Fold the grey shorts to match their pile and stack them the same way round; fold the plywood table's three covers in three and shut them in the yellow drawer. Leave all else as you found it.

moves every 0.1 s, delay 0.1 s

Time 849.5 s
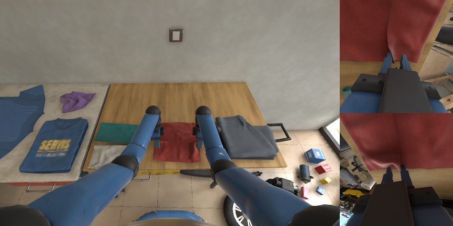C551 R542709355502595469510530595026e548641295 L480709355506595469499469405026e458638298 E500552

hold
R500500501
R500500502 L500500502
R500499504 L500500504
R500500505501500500500 L499499505501500500500
R500500508502500500500 L499499507502500501500
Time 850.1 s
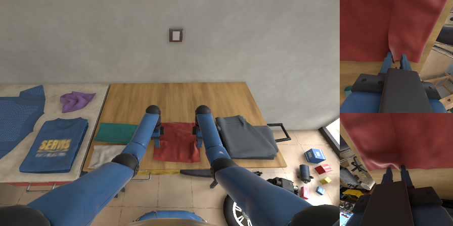C551 R542709357502595470510530595026e548640296 L480709357506595469499469405026e458637299 E500552

R501499510503500500500 L500499510503500501500
R501499512503499500500 L500499512503500500500
R501499512503499501500 L499499512504501500500
R501499514504499501500 L499500513504501501500
R501499514505499500500 L500499513504500501500
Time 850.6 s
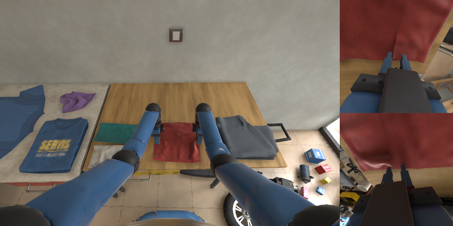C551 R542709363501597475509525596026e548638299 L480709362504597475498475403026e458635301 E500552

R501499514505499500500 L500498513505500501500
R501498513504499501503 L500499512505500501503
R501496513505499501500 L501497513505500501500
R500495515506499500504 L501494514505501501504
R500493516505499500500 L502490515506501500500
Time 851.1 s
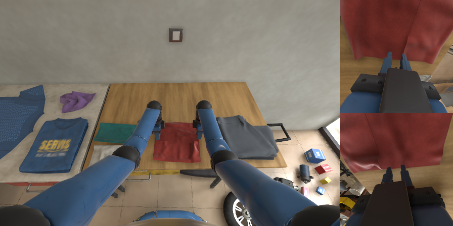C551 R543708371501599484507516598026e548636302 L480708370502599483499483401026e459633304 E500552

R500490517506498501500 L502488515506500500505
R500488517507498501500 L502487515506500501500
R500487516506499500504 L502485515507500502500
R500487515506499500500 L502485513506501501500
R499489513505499501500 L502488511505501501504
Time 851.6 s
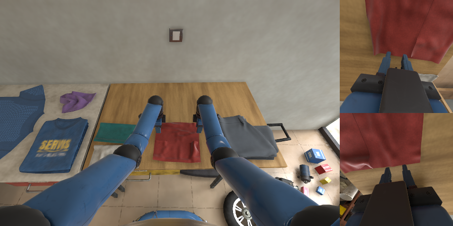C551 R543701381501600496504504600034e548634304 L481700379501600496497496400032e460632305 E500552

R500493508503499501500 L501491509504500501500
R500495505502499500500 L501494505
R500497503 L501496502501500500500
R500499501501500500503
L500500500
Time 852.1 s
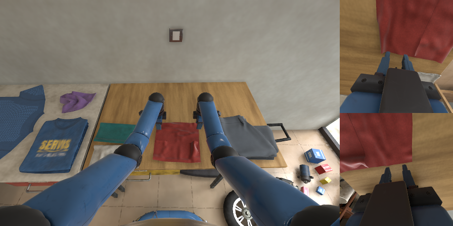C551 R543699384500600500502500600034e548634304 L482697382500600500497500400036e461631305 E500552

hold
hold
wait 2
R499499500 L500499500
Re500504500 Le500504500
R500498500e500509500 Le499509499
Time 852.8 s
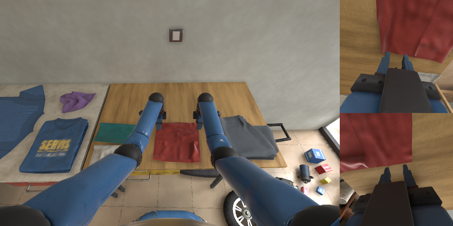C551 R543699384500600500503500600037e548634304 L482697382500600500497500400036e461631305 E500552

Re500513499 L500499499e499513499
Re500515500 Le500515499
Re500517500 Le500517500
Re500518501 Le500518501
Re500518501 Le500518501
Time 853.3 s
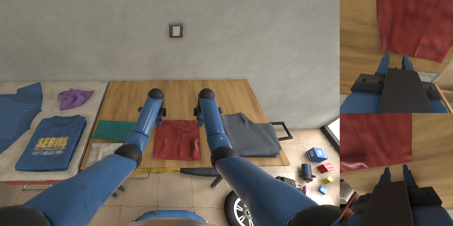C551 R543691384500600500503500600037e548633304 L482689382500600500497500400036e461631305 E500552

Re500517502 Le500517502
R500500499e500515502 L500500500e500515502
Re500512502 Le500512502
R500500500e500509502 Le500509502
R500501500e500506501 L500500500
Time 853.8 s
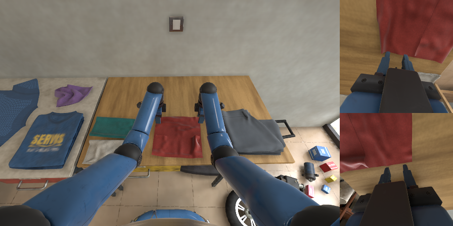C551 R543682384500600500503500600037e548633304 L482680382500600500497500400036e461631305 E500552

hold
hold
hold
hold
R499500494
R498500487501500500500
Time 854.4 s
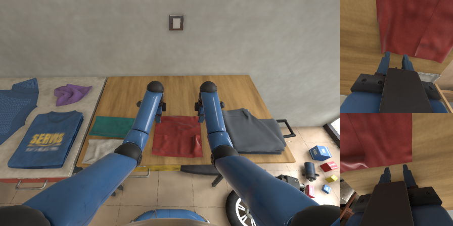C551 R543681384500600500503500600037e548634305 L482679382500600500497500400036e461631305 E500552

R497501479502500500500
R496501472503500500500
R496501466504500500500
R496502464504500500500
R496503465503500500500
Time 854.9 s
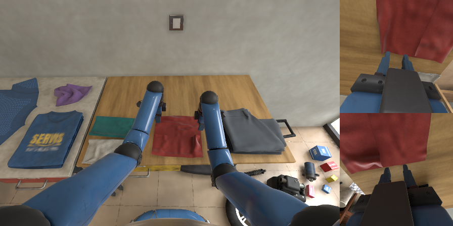C551 R541681369500600506503494600037e548643291 L482679382500600500497500400036e461631306 E500552

R497503469502500500500
R499504476502500499500
R501505484
R503509491498500500500
R504513496496500501500
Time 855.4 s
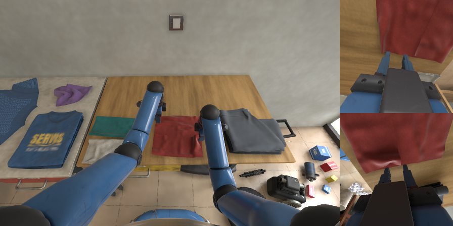C551 R540683356501599510502490599037e549650275 L482679382500600500497500400036e461631306 E500552

R503515498495500500500
R503515499496500500500
R503513499
R503509499499500500500
R502506499
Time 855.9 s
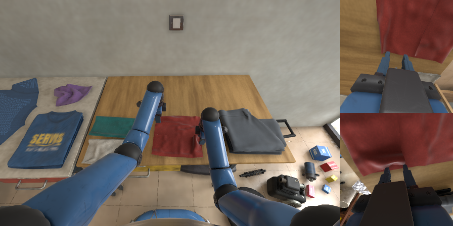C551 R542692355500600503502497600037e550650275 L482679382500600500497500400036e461631305 E500552

R503504500
R504502500500500500497
R504501500
R505500499
R506500499
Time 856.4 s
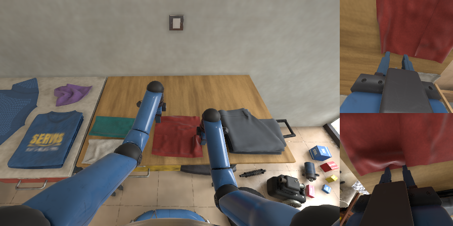C551 R544693355500600503502497600034e550650275 L482679382500600500497500400036e461631305 E500552

R506500500
R505500500
R504499500
R504498501500500500503
R504494502
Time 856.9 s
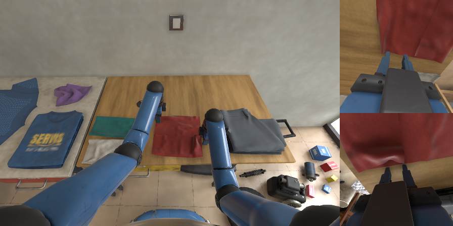C551 R547693355500600503502497600034e551650275 L482679382500600500497500400036e461631305 E500552

R503490502
R503487503 L500500501
R503487506 L500501502
R501492510 L500502505
R500497514 L500503507
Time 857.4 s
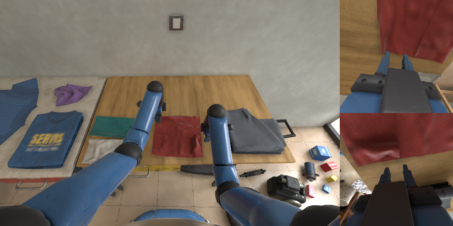C551 R549687358500600503502497600037e551649279 L482679383500600500497500400036e461630307 E500552

R498499521 L499504508
R496500527499500500500 L499504510
R493499531 L500504511
R492499533 L500504511
R493499533499500500500 L500504511
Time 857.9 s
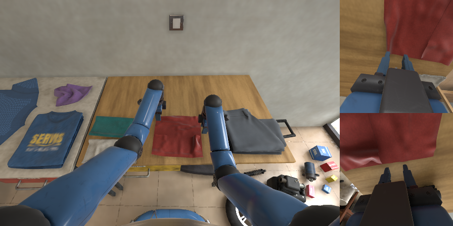C551 R546687371500600502502498600037e550644290 L482682388500600500497500400036e461626310 E500552

R493499533 L500504510
R493499530 L500503509
R494499525500500500500 L500502508
R495499519 L500501505
R497499512 L500500503
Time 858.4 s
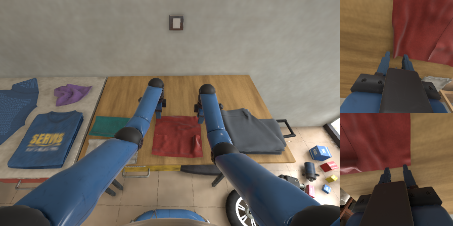C551 R543687388500600500502500600037e548630308 L482684393500600500497500400036e462619316 E500552

R499499505
L500500500
hold
hold
R499495496
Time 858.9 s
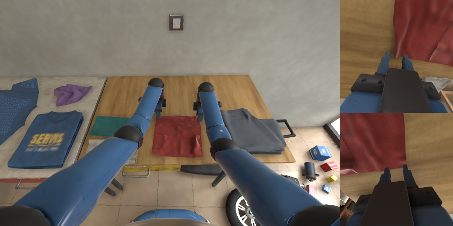C551 R542687390500600500502500600037e548629310 L482684394500600500497500400036e462618317 E500552

R498491491501500500500
R498490486502500500500
R497491481503500500500
R496494476503500500500
R496498472502500500500
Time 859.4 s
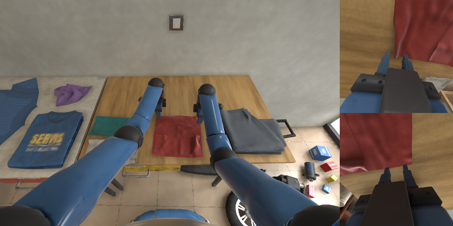C551 R541682381500600505502495600037e548637300 L482684394500600500497500400036e462618317 E500552

R495500466502500500500
R494501461502500500500
R494501460502500500500
R495501462502500500500
R497501470
